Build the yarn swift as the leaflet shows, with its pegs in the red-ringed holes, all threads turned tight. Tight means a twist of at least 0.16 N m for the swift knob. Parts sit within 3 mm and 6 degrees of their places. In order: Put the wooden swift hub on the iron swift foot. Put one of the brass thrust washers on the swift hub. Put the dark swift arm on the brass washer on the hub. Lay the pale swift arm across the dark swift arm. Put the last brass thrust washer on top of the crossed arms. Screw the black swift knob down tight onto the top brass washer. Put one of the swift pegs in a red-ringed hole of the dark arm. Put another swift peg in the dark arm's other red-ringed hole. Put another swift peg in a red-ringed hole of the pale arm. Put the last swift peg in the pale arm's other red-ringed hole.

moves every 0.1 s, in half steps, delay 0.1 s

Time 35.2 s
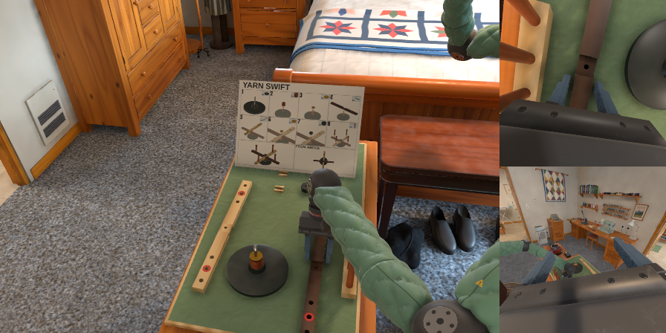C538 R593574531422507438438472574110e687668624 L530736437492593465403500523046e570662337

hold
hold
hold
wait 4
L502480501
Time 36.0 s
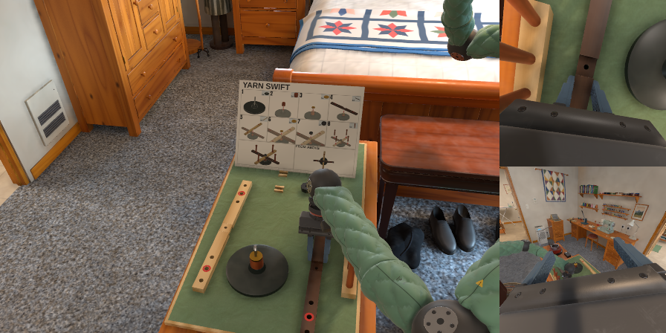C538 R593574531422507438438472574110e687668624 L530736437492593465403500523031e570662337

L499458502
L489432502
L476414502
L454410505
